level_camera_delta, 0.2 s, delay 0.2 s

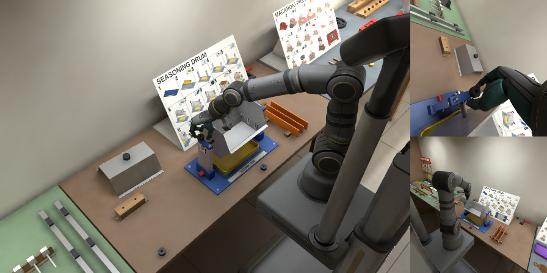R -19 930 895, 2 100 0, -98 2 22, 17, tips 13 18 104, 13 60 105, 5 36 61. Base. Camera 1116, -1 72 69, 100 1 0

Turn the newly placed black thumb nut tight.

R498499500500401501501t500500500m500500501
